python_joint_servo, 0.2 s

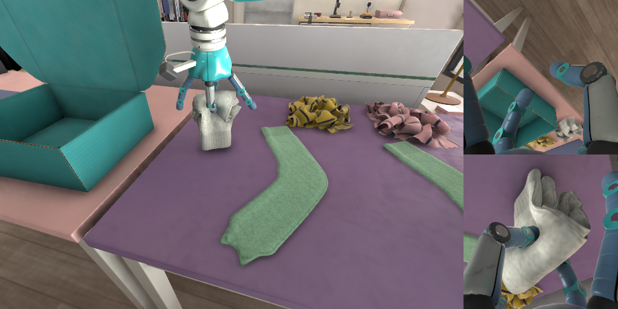R joints 77 14 -68 55 67 -81 67, 575 -49 907, 16 -3 -99, 96 -21 17, 10, tips 0 -9 120, 76 0 122, 0 15 121, -85 0 118. L joints 68 77 -38 144 111 -101 65, 267 266 1102, 1 1 -100, -94 33 -1, 30, tips 0 22 123, 95 0 110, 0 -21 123, -93 0 111. Torso joints 490. Base. Head -10 38. Camera 161 -15 1096, 78 -14 -62, -17 -98 0
right.servo_j([1.342, 0.249, -1.196, 0.952, 1.169, -1.422, 1.164])
right.gripper.move(0.010)
right.move_thumb(0.000, -0.009, 0.120)
right.move_index(0.076, 0.000, 0.122)
right.move_middle(0.000, 0.015, 0.121)
right.move_ring(-0.085, 0.000, 0.118)
left.servo_j([1.182, 1.349, -0.664, 2.510, 1.938, -1.761, 1.134])
left.gripper.move(0.030)
left.move_thumb(0.000, 0.022, 0.123)
left.move_index(0.095, 0.000, 0.110)
left.move_middle(0.000, -0.021, 0.123)
left.move_ring(-0.093, 0.000, 0.111)
torso.move(0.490)
base.move(0.000, 0.000, 0.000)
head.move(-0.176, 0.662)

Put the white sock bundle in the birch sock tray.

right.servo_j([1.354, 0.276, -1.181, 1.001, 1.178, -1.455, 1.183])
right.gripper.move(0.000)
right.move_thumb(0.000, 0.004, 0.112)
right.move_index(0.075, 0.000, 0.122)
right.move_middle(0.000, -0.008, 0.107)
right.move_ring(-0.086, 0.000, 0.117)
left.move_index(0.097, 0.000, 0.108)
left.move_ring(-0.096, 0.000, 0.108)
head.move(-0.173, 0.662)
